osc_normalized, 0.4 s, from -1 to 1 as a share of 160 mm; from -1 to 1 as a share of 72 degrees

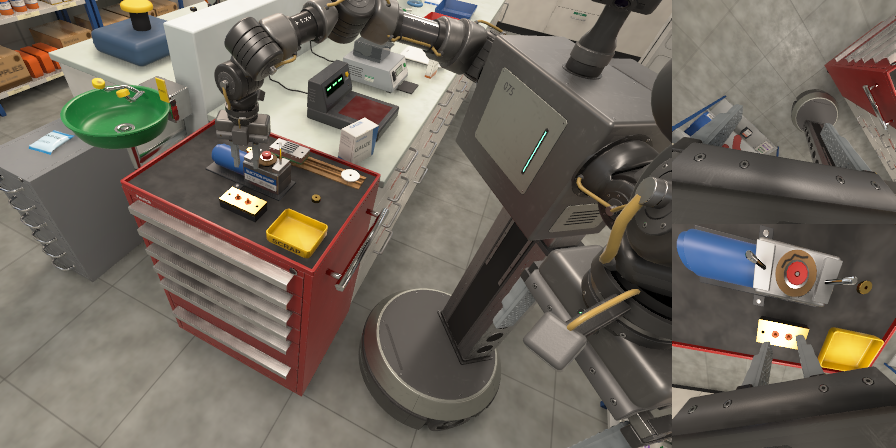R 667 -176 1021, 1 -1 -100, -97 24 -1, 34. L 420 478 1255, 0 0 -100, 0 -100 0, 110. Camera 664 564 1576, -22 -66 -72, -97 21 10

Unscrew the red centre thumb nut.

[-0.158, -0.206, 0.219, 0.001, -0.003, -0.556, 0.38, 0.000, 0.000, 0.000, 0.000, 0.000, 0.000, -1.00]
